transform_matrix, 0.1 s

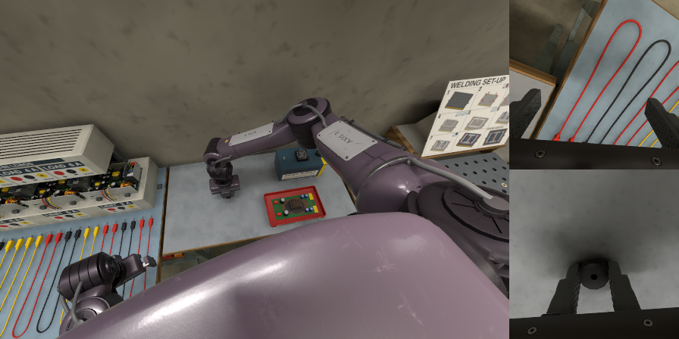R 465 -51 15, 0 0 -100, -21 -98 0, 29. L 278 291 132, 10 15 -98, -18 97 13, 110. Base. Camera 118 -26 747, 49 -21 -85, -39 -92 0
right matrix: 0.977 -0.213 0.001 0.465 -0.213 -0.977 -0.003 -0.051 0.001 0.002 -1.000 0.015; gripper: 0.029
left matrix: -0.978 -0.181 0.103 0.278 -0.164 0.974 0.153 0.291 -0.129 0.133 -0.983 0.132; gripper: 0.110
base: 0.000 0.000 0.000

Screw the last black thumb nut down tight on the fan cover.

right matrix: 0.977 -0.214 0.002 0.465 -0.214 -0.977 -0.002 -0.051 0.003 0.001 -1.000 0.017; gripper: 0.020
left matrix: -0.978 -0.181 0.103 0.278 -0.164 0.974 0.154 0.290 -0.128 0.134 -0.983 0.132
